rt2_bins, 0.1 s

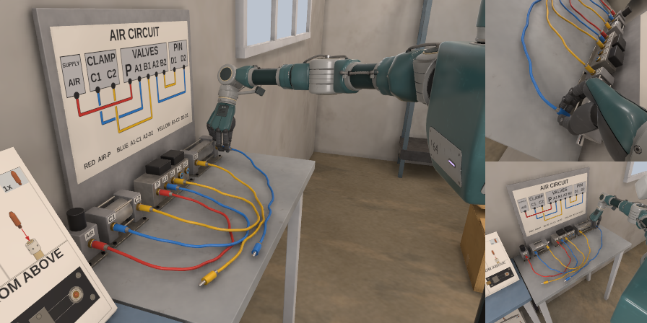R 552 -531 47, 1 -22 -98, 22 95 -21, 8, tips 15 35 124, 23 59 125, 6 58 125, -10 43 56, -22 42 51. Base. Camera 356 611 454, 12 -92 -37, -99 -12 0

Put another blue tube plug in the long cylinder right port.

0 129 128 128 128 128 128 255 128 128 128 128 128 128 128 128 128 128 128 128 128 128 128 128 128 128
